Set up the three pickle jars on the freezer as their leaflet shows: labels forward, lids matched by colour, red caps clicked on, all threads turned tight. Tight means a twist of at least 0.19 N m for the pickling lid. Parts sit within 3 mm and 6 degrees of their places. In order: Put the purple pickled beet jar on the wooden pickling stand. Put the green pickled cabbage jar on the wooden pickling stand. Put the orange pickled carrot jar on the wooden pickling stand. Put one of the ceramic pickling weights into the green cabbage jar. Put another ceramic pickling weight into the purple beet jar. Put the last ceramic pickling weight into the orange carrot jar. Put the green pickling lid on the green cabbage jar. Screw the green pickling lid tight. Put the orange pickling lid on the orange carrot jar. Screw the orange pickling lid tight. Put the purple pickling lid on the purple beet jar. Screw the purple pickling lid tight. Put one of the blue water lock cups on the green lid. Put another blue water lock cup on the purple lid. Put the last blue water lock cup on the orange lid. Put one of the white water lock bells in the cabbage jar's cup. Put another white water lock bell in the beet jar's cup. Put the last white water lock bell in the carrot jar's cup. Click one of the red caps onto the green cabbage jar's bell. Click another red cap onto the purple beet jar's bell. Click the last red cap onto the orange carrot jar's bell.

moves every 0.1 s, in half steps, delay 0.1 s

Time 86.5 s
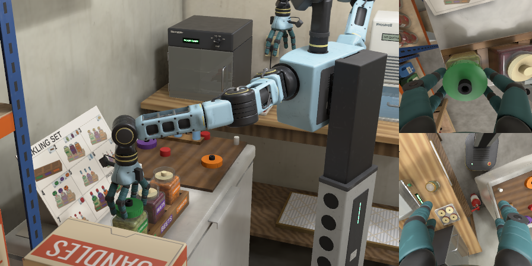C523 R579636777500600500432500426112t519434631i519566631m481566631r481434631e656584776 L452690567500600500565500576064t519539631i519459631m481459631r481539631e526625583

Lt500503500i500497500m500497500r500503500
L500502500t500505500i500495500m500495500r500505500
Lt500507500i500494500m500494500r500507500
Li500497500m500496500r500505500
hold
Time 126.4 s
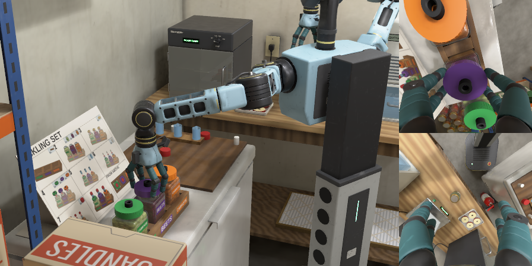C523 R609636789500600500417500444112t519434631i519566631m481566631r481434631e683584771 L463689593500600500576500435063t519539631i519460631m481460631r481539631e537621603

L502500501500590500500
L502500501500624500500t500493500i500512499m500511499r500490499
L502500501500634500500e503514497
L502502501500636500500t500494500i500511499m500510499
L502502501500636500500
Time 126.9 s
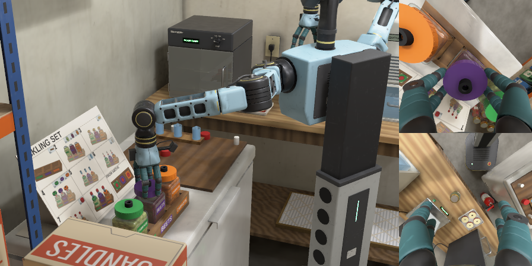C523 R609636789500600500417500444112t519434631i519566631m481566631r481434631e683584771 L463690593500600500514500401063t519540631i519460631m481460631r481539631e538623602

L502500501500636500500e501512498
L500500500500636500500
L500502500500638500500
L500502500500638500500e503512499
L502500501500638500500
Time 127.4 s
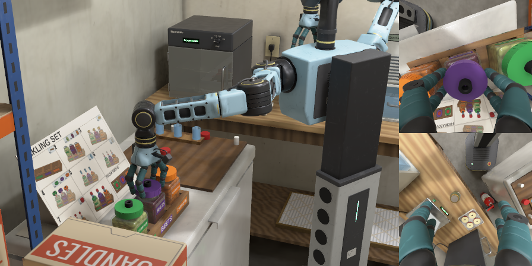C523 R609636789500600500417500444112t519434631i519566631m481566631r481434631e683584771 L463690593500600500417500444063t519540631i519460631m481460631r481539631e538625602

L502502501500636500500
L502502501500636500500e503508499
L502502501500636500500
L502502501500636500500e501516498
L500502500500638500500
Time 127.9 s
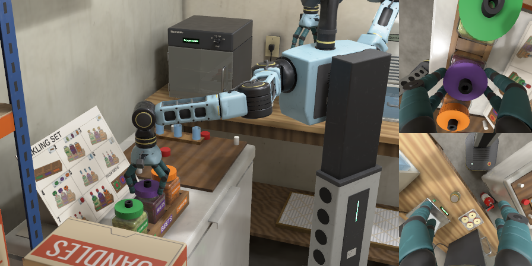C523 R609636789500600500417500444112t519434631i519566631m481566631r481434631e683584771 L463690593500600500405500531063t519540631i519460631m481460631r481539631e538627602

L500502500500638500500
L502502501500638500500e498508499
L502502501500636500500
L502502501500636500500
L502502501500636500500e498510499
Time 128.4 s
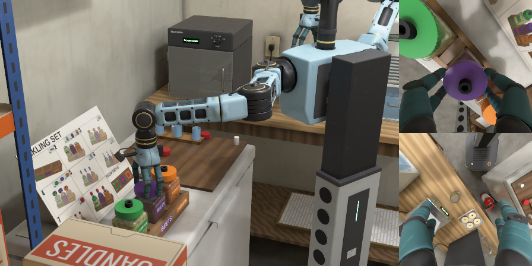C523 R609636789500600500417500444112t519434631i519566631m481566631r481434631e683584771 L463690593500600500487500599063t519540631i519460631m481460631r481539631e539628601

L502502501500638500500
L502502501500638500500
L502502501500630500500t499495500i501508500m501507500r501493500
L502502501500592500500t500498500i500503500m500502500r500498500e500504500
Lt500501500i500499500m500499500r500501500
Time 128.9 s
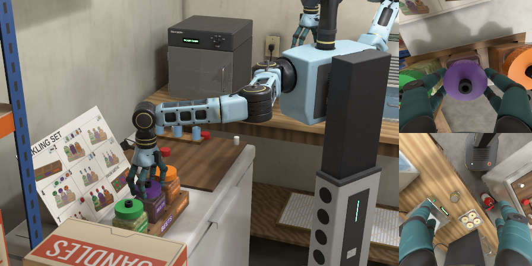C523 R609636789500600500417500444112t519434631i519566631m481566631r481434631e683584771 L463690593500600500573500568064t519540631i519460631m481459631r481540631e539629601

Lt500503500i500497500m500497500r500503500
Lt500505500i500495500m500495500r500505500
Lt500506500i500494500m500494500r500507500
Li500496500m500497500r500505500
Lt500502500
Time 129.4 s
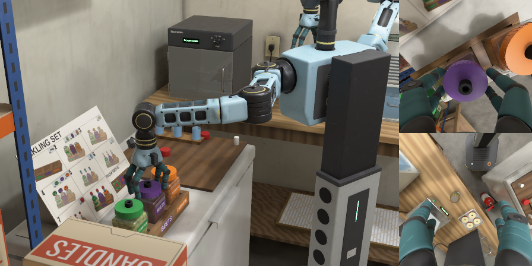C523 R609636789500600500417500444112t519434631i519566631m481566631r481434631e683584771 L463691593500600500578500563075t519546631i519454631m481454631r481545631e539630601

L502498501500492500500
L502498501500456500500
L502498501500412500500e500496500
L502498501500380500500
L503498499500368500500e498502499
